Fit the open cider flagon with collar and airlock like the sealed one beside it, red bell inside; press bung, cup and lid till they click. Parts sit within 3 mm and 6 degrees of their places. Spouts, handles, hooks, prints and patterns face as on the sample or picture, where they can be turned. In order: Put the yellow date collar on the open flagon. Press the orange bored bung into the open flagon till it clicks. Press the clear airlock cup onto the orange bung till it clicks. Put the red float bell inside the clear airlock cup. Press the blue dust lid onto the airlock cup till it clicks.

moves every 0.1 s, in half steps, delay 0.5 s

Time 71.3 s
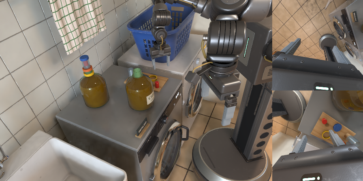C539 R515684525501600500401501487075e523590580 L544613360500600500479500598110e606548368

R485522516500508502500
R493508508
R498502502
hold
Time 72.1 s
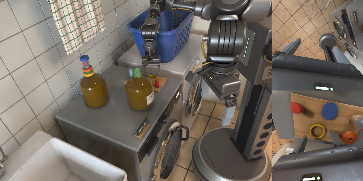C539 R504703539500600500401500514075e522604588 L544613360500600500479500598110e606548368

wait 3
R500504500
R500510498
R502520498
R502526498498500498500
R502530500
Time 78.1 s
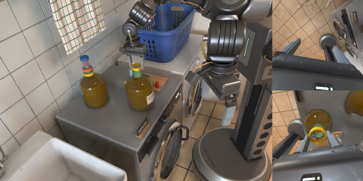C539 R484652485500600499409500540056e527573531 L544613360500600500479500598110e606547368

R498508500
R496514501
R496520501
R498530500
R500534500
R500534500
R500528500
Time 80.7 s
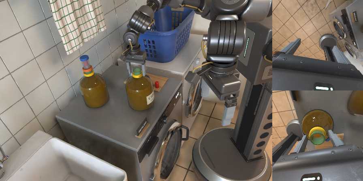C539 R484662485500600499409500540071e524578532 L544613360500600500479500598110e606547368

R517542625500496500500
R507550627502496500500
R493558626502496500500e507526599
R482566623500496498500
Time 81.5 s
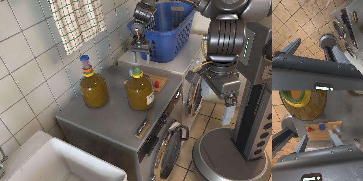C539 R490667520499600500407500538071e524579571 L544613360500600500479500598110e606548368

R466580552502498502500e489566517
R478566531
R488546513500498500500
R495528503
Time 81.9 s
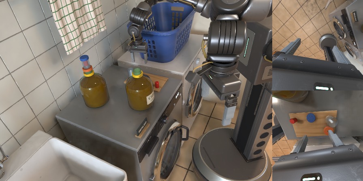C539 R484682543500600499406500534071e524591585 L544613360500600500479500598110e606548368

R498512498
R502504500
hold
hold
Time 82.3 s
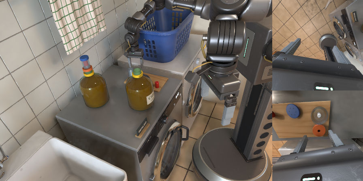C539 R478697553500600500406500533071e522601587 L544613360500600500479500598110e606548368

hold
R500500500
hold
R500506500
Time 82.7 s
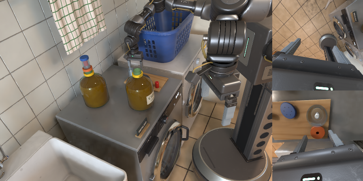C539 R477700554500600500406500533071e522604587 L544613360500600500479500598110e606548368

R500512500
R500520500
R500528500
R500532500
R500532500
R500524500500500502500
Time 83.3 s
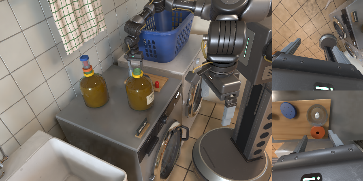C539 R478701554500600500406500533071e522604587 L544613360500600500479500598110e606548368

R500518500
hold
hold
hold
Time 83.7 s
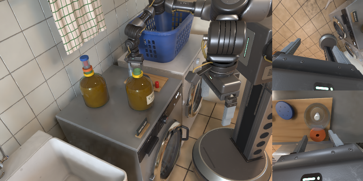C539 R478706554500600500406500533071e521607586 L544613360500600500479500598110e606548368

R500500500500500500469
hold
hold
hold
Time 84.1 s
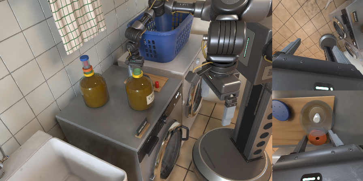C539 R477710554500600500406500533071e521610586 L544613360500600500479500598110e606548368

hold
hold
hold
hold
R500496500
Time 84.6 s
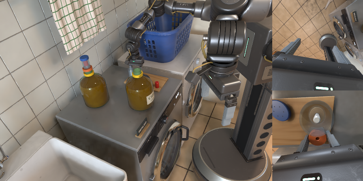C539 R477710554500600500406500533053e521610586 L544613360500600500479500598110e606548368

R502490500
R505476497500496500500
R513462493500492500500
R531448481500486500500
R549434469500476500500
R564424453500464498500
R571416442500454498500
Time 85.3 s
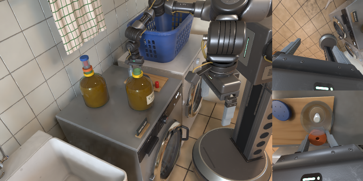C539 R478708554500600500405500532052e521608586 L544613360500600500479500598110e606548368

R570412427500446500500
R566410418502440500500
R554410410502440498500
R540410403500444498500
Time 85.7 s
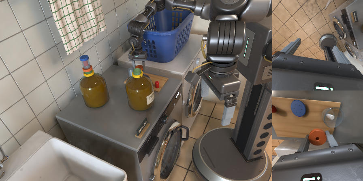C539 R485697549499600500402499520052e523602589 L544613360500600500479500598110e606548368

R525410398500450498500
R508412394500458498500
R487418392500474498500e511432391
R468424392500488500500e517436382
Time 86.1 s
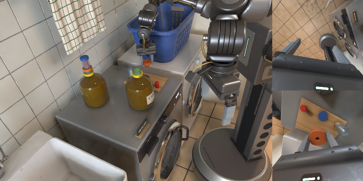C539 R499677532499600500403499477052e525586583 L544613360500600500479500598110e606548368

R451434396e515456378
R440448403
R437466419
R441484437
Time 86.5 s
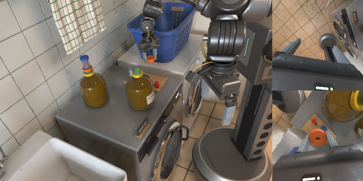C539 R502660511500600500414500450052e526574566 L544613360500600500479500598110e606548368

R455500461
R471510478
R484512491
R493508497
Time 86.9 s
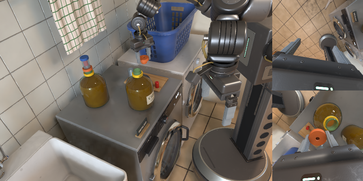C539 R491649491501600500414501448052e529568541 L544613360500600500479500598110e606548368

R498504500
hold
hold
hold
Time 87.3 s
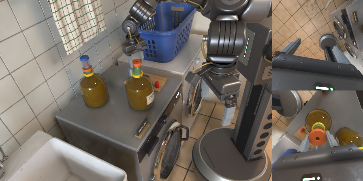C539 R484650485500600500414500448052e529571530 L544613360500600500479500598110e606548368

R502500500
R503502497
R503508495
R503518493
R503528495
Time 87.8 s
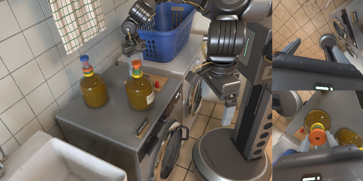C539 R483650485500600500414500448052e528572530 L544613360500600500479500598110e606548368

R502532498
R500536500
R500544500
R500554500
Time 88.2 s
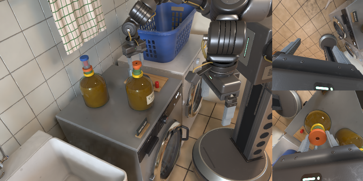C539 R484651484500600500414500449052e528572530 L544613360500600500479500598110e606548368

R502560498
R503566497
R505568495
R506548489
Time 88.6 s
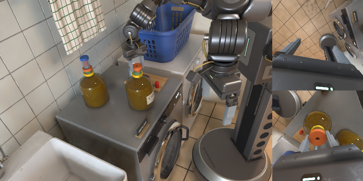C539 R484655484498600499414498449053e527575531 L545613360499600500479500598110e606547368

R504534491
L499502494
hold
hold
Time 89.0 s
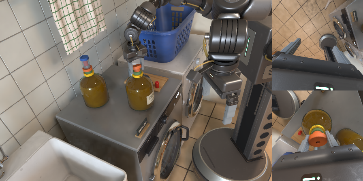C539 R484660485499600499414499450052e525578532 L544613361500600500480500598110e606548368

hold
R504522491 L493502497
R504512491
R504504491
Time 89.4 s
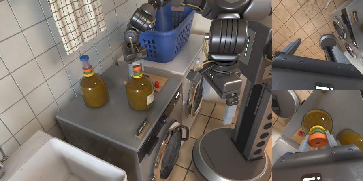C539 R484660485499600500414499450052e525578531 L545613360499600500479500598110e606548368

R504498491
R504496491
hold
hold
R504496489498498500517
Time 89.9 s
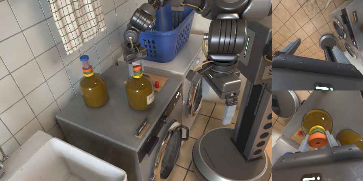C539 R484660485499600500414499450052e525578532 L544613360500600500479500598110e606548368

hold
hold
hold
hold
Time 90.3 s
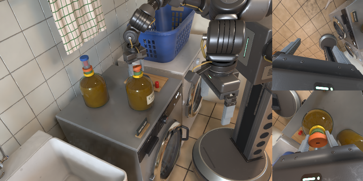C539 R484660485500600501414500449052e525577531 L544613360500600500479500598110e606547368

hold
hold
hold
hold
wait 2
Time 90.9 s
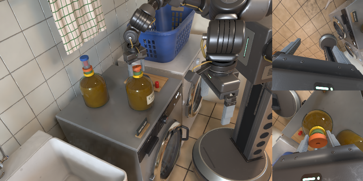C539 R484660484500600500414500448069e525577530 L544613360500600500479500598110e606547368

R502500500
hold
hold
R500498502495502497500
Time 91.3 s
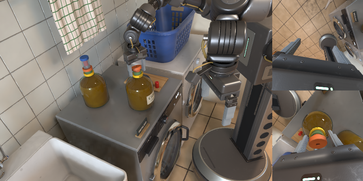C539 R484660484500600500414500448069e525577531 L544613360500600500479500598110e606547368

R498496502488500492500
R499494504481500488500
R499490504476500485500
R499488504474500483500
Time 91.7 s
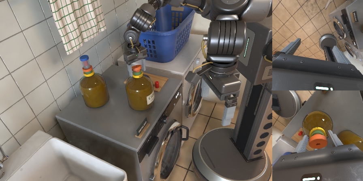C539 R484660484500600500414500448069e525577531 L544613360500600500479500598110e606547368

R499488504474500483500
R500492502476500485500
R500494502483500489500
R500496500
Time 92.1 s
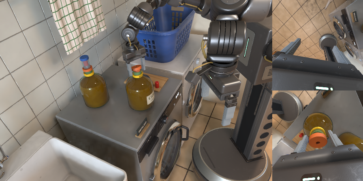C539 R484659484507599488414500448069e523578538 L544613360500600500479500598110e606547368

R500498500498500498500
hold
R502500500500500500472
hold
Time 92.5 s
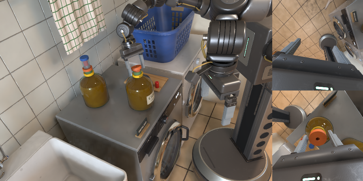C539 R484657485517595473414501448069e521582546 L544613360500600500479500598110e606547368

hold
hold
hold
hold
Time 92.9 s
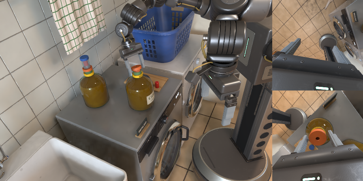C539 R484656485518594472414501448069e521582547 L544613360500600500479500598110e606547368

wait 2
R500498500
R500494502502500502500
R500490502510500506500
R500486502517500511500
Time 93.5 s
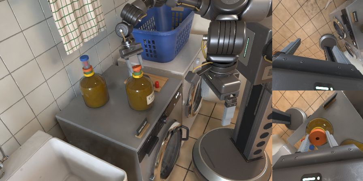C539 R484656485518594472414501448051e521582547 L544613360500600500479500598110e606547368

R500480500521500514500
R500480500524500515500
R500480500524500515500
R500484500524500515500
R500486500519500512500
R500492502514500509500
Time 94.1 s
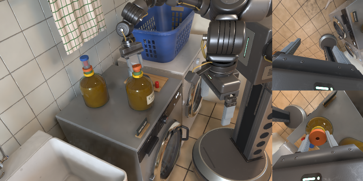C539 R484654485513597479414501448051e523577541 L544613360500600500479500598110e606547368

R500494502
hold
hold
hold
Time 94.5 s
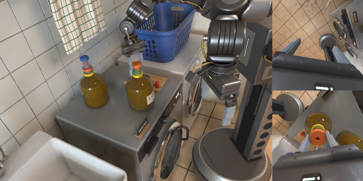C539 R484651485504600494414500448051e527573534 L544613360500600500479500598110e606547368

hold
hold
hold
R502500500
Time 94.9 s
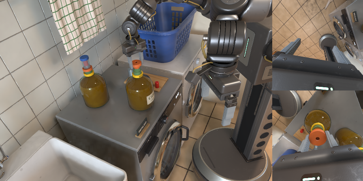C539 R484650485500600500414500449051e529571530 L544613360500600500479500598110e606547368

hold
hold
R500500500
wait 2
R500504500
R500510500
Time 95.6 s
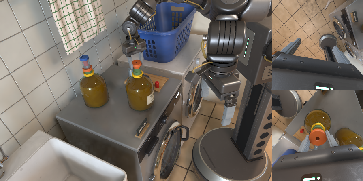C539 R484650485500600500414500448051e529571530 L544613360500600500479500598110e606547368

R502518500
R502526500
R500534500
R500538500
R500538500
R500532500
R500536500
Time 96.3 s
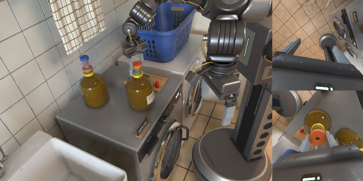C539 R484652485500600500414500448051e528572530 L544613360500600500479500598110e606547368

R500542500
R500546500
R502546500
hold
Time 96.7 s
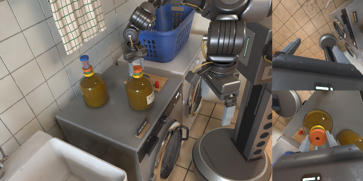C539 R484658485500600499414499449051e526576532 L544613360500600500479500598110e606547368

hold
R502532500
R502518500
R502506500
